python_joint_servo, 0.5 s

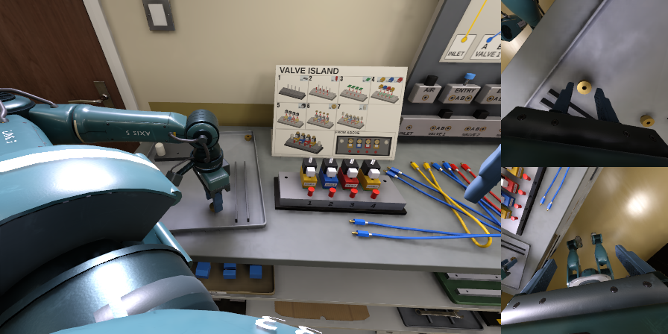R joints 126 25 -89 103 -55 98 -99, 349 -51 1206, 0 0 -100, 0 -100 0, 110. L joints 84 99 -95 133 -97 82 23, 274 386 938, -1 0 -100, 21 98 0, 40. Torso joints 416. Base. Head 46 40. Camera 89 61 1354, 54 55 -64, 72 -70 0
right.servo_j([2.194, 0.432, -1.550, 1.791, -0.952, 1.708, -1.731])
right.gripper.move(0.110)
left.servo_j([1.474, 1.730, -1.662, 2.329, -1.687, 1.431, 0.400])
left.gripper.move(0.040)
torso.move(0.416)
base.move(0.000, 0.000, 0.000)
head.move(0.799, 0.696)

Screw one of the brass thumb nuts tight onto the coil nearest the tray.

left.servo_j([1.440, 1.718, -1.691, 2.320, -1.727, 1.381, 0.408])
head.move(0.797, 0.696)
